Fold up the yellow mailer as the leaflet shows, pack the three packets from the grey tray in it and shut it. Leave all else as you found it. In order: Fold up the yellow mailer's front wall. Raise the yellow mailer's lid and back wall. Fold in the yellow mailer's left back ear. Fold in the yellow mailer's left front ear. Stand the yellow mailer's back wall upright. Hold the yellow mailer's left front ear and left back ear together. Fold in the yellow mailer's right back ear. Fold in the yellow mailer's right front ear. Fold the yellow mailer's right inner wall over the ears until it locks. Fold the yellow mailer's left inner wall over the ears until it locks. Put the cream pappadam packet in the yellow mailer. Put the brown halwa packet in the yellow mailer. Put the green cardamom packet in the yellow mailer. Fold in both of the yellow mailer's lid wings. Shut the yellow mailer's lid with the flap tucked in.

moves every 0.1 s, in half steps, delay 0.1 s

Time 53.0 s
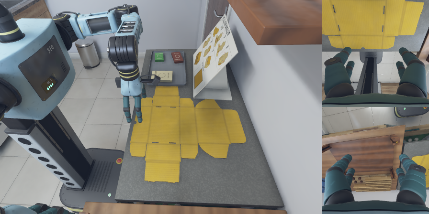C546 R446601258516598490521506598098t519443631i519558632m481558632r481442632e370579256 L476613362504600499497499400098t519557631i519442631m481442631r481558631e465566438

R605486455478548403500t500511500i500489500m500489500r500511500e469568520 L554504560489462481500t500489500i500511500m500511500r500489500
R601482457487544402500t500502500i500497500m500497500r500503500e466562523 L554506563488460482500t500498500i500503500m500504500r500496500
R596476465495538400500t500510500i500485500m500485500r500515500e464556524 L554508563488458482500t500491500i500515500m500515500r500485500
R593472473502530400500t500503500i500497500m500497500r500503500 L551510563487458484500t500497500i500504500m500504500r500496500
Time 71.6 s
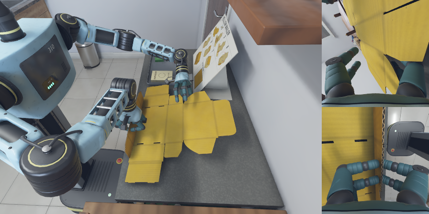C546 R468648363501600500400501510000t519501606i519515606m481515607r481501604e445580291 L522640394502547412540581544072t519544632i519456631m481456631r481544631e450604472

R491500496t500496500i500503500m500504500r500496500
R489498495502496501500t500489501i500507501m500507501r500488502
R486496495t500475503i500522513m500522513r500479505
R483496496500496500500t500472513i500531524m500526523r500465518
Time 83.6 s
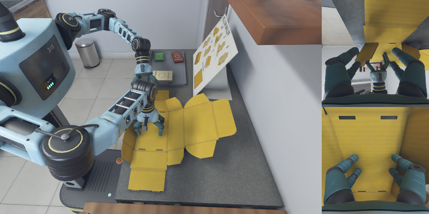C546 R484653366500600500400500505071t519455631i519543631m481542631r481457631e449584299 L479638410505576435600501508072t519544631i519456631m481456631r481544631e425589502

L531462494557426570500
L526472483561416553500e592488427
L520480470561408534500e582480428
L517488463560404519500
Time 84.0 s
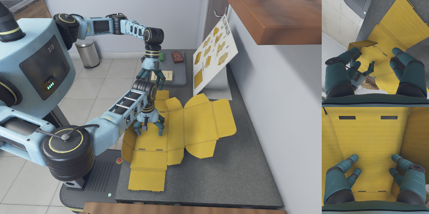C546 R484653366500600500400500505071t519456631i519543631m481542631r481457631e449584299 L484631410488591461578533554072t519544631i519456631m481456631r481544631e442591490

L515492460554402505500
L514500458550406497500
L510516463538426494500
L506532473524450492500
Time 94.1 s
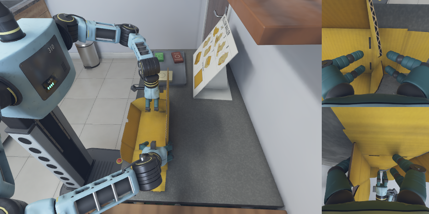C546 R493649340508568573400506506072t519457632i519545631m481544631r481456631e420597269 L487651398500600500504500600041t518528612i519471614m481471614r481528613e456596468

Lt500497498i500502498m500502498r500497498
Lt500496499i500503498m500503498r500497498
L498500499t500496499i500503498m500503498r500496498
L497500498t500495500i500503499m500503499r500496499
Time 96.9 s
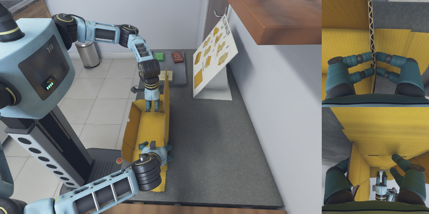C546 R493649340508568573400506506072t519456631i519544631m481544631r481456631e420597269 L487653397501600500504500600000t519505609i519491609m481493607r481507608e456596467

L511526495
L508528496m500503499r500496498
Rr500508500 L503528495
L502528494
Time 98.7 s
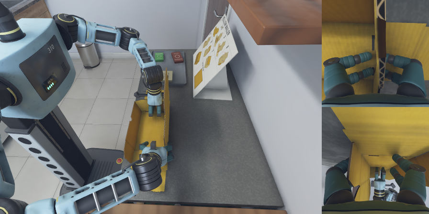C546 R493649340508568573400506506073t519455631i519544631m481544631r481457631e420597269 L489658396500600500504500600012t518512608i519484608m481486607r481515607e457599465

Rt500501500i500497501 L489474505
Rr500506501 L487472505t500501501i500502500m500499501
L487474505
L488478504i500501500
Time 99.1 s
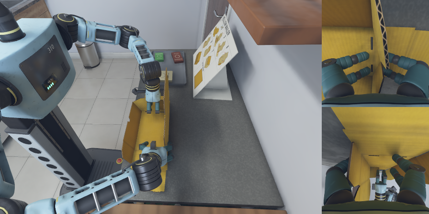C546 R493649340508568573400506506072t519456631i519544631m481544631r481456631e420597269 L488654397501600500504500600021t518518609i519481609m481482609r481520609e456597467

L490484501
hold
Ri500497500 L496496499
Rt500500501r500506500
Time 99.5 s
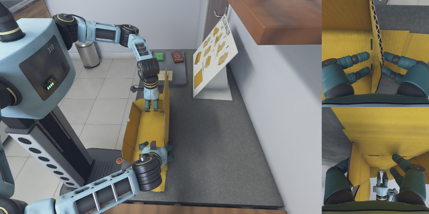C546 R493649340508568573400506506072t519456631i519544631m481544631r481456632e420597269 L486651397500600500504500600020t518518609i519482609m481482609r481521609e456596468

hold
hold
Lt500496500i500503500m500503500r500496500
Lt500495500i500505500m500505500r500495500
Lt500495500i500505500r500495500
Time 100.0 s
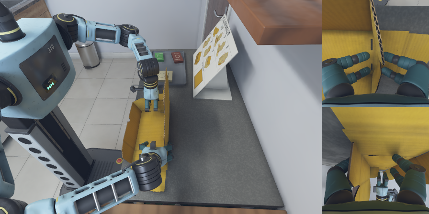C546 R493650340508568573400506506072t519456632i519544631m481544631r481456631e420597269 L486651397500600500504500600019t518517609i519483609m481482609r481520609e456596468

Lt500495500i500505500m500505500r500495500
Rt500500499r500506499 Lt500495500i500505500m500505500r500495500
Lt500495500i500505500m500505500r500495500
Ri500497501 Lt500495500i500505500m500505500r500495500
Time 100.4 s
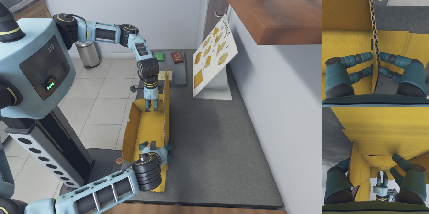C546 R493650340508568573400506506072t519456631i519544631m481544631r481456631e420597269 L486651397500600500504500600006t518511609i519489609m481488609r481514609e456596468

Lt500495500i500505500m500505500r500495500
Lt500500499i500499500m500505501r500495500
Lt500499498i500502498m500501499r500498498
Lt500495496i500507495m500505496r500494495
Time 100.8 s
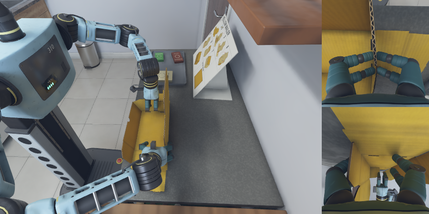C546 R493650340508568573400506506072t519456631i519544631m481544631r481456631e420597269 L486651397500600500504500600000t518507610i519491610m481493609r481510610e456596468

Lt500492494i500512491m500509491r500490491
Rr500506501 Lt500492494i500512490m500511490r500488490
Li500512491m500510492
Rt500500501 Lr500490492
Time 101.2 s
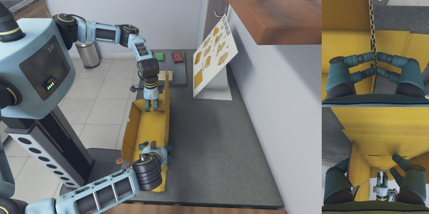C546 R493650340508568573400506506072t519456631i519544631m481544631r481456631e420597269 L486651397500600500504500600000t519506608i519493608m481494608r481508608e456596468

hold
hold
hold
L503504499
L507508500
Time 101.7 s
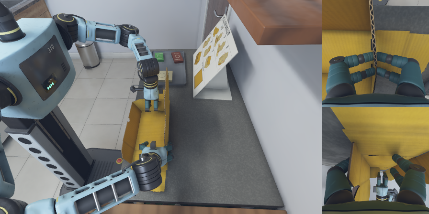C546 R493649340508568573400506506072t519456632i519544631m481544631r481456631e420597269 L486651397500600500504500600000t519506608i519493608m481494608r481508608e456596468

L510512499
Rt500501499 L513516499
L516522498
Rr500507500 L517526497
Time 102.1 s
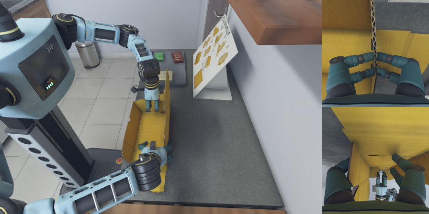C546 R492649340508568573400506506071t519456631i519543631m481544631r481455631e420597269 L487652396501600500504500600000t519506608i519493608m481495606r481508607e457596467

L514532497
Ri500499500r500508500 L512534496
L507536497
L504538498
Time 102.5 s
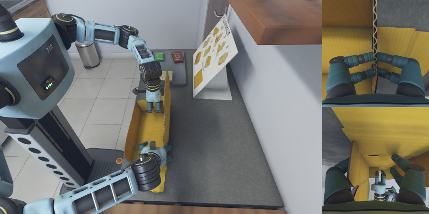C546 R492649340508568573400506506071t519456631i519543631m481544631r481455631e420597269 L489654396501600499504501600000t518506607i519493607m481496604r481509606e457597466

Rr500509500 L499540497
Rt500501501 L497540498
Ri500499501 L495534497
Rr500508500 L494530498m500507497
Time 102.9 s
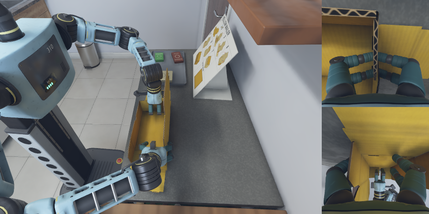C546 R493650340508568573400506506072t519456631i519544631m481544631r481456631e420597269 L490657395502600499504501600000t518506607i519493607m481496603r481509604e457598465

hold
L494528498
Rt500499500
hold
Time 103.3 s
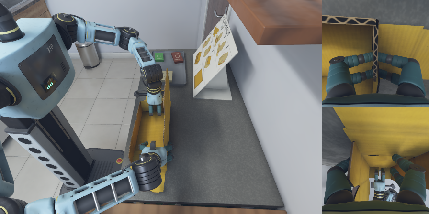C546 R493649340508568573400506506071t519456632i519544631m481544631r481456631e420597269 L490657395502600499504501600000t518506607i519493607m481496602r481509603e457598465

hold
L497522498502504504500t500494497i500509494m500506500r500492499
L499520497502506504500t500495497i500508495m500504501r500493500
L499522497501506503500t500496498i500507496m500504502r500494501
L498522499i500506496m500503501
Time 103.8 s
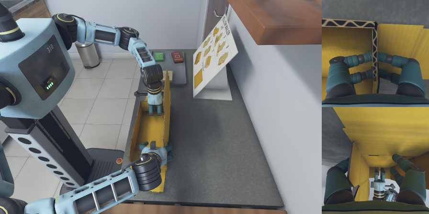C546 R493649340508568573400506506072t519456632i519544631m481544631r481456631e420597269 L490658395501600500505500600000t518506608i519493608m481496603r481509604e457599464

Lm500503501r500494500
Li500506497m500502501
Rt500500499i500498500 L497518498t500497499
Li500505498r500495500
hold
R497508501 Lt500496498i500507496m500503499r500493498
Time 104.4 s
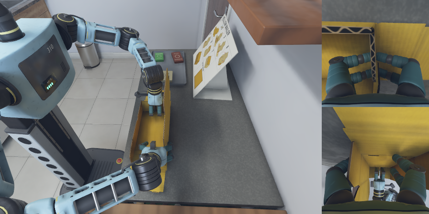C546 R493650340508568573400506506072t519456631i519544631m481544631r481456631e420597269 L490658395501600499507501600000t518506607i519493607m481495605r481510606e457599464

R501496496499500497500 L497516498t500493496i500511493m500508496r500489495
R503482488499502497500 L497514498t500491494i500513490m500510493r500486492
R505476467
R507478447501502498500i500501500r500504500 Li500513490m500510493
R504490430506500506500r500501500
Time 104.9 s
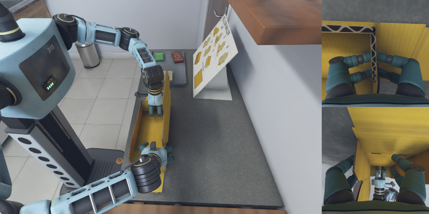C546 R493647337510568572400507507071t519456631i519543631m481544631r481461631e419596268 L490658395501600499507501600000t518506607i519493607m481496605r481508605e457599464

R498498428513500513500r500497500
R484502448511500512500r500494500
R471502475
R461502500r500496500e473488482
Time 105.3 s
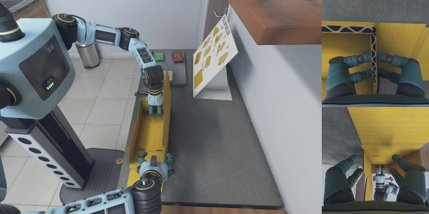C546 R492646326506564576400501508072t519456631i519544631m481544631r481459631e416595266 L490658395501600499507501600000t518506607i519493607m481496605r481508605e457599464

R459500514e475486483
R462502528
R468500541
R478502558
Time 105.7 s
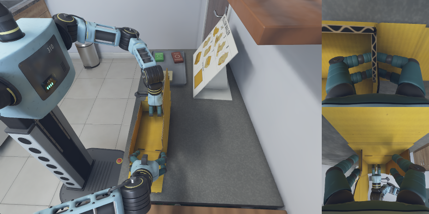C546 R485646328506564576400501508072t519456631i519544631m481544631r481454631e412593263 L490658395501600499507501600000t518506607i519493607m481496605r481508605e457599464

R492500569r500503500
R502500572
R507500560
R505500525r500502501
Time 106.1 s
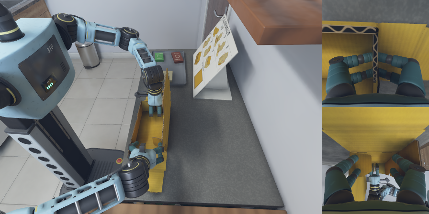C546 R484646339506564576400500508072t519456631i519544631m481544631r481456631e413594264 L490658395501600499507501600000t518506607i519493607m481496605r481508605e457599464

R498500477
R495500436
R492500412r500498500
R488496400r500498500
